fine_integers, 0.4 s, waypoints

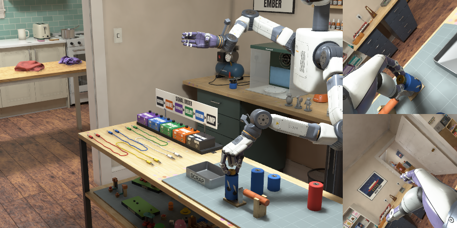R 601 -117 567, 50 87 7, 85 -50 14, 96, tips 15 -12 123, 21 106 124, 4 106 125, -13 107 122, -28 104 102. L 538 447 137, 0 0 -100, -97 -23 0, 17, tips 7 -30 123, 25 -60 124, 5 -65 125, -9 -41 58, -21 -41 52. Base. Camera 884 2024 827, -7 -96 -28, -100 8 -1
60095,-11681,56693,-14804,-10012,-17255,9600,1494,-1201,12307,2112,10564,12424,394,10632,12533,-1255,10667,12163,-2813,10436,10223,53760,44741,13659,24636,-19482,94,1737,733,-3032,12283,2469,-6031,12442,525,-6506,12545,-949,-4067,5774,-2129,-4053,5188,0,0,0

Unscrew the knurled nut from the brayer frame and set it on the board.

60019,-11635,56753,-14798,-10021,-17262,9600,1492,-1201,12307,2112,10562,12425,393,10631,12533,-1256,10666,12164,-2814,10435,10224,53665,44828,13729,27319,-15514,-4,237,2367,-6035,11086,2094,-4674,11925,512,-4563,11672,-955,-4082,5762,-2124,-4137,5108,13,-14,6
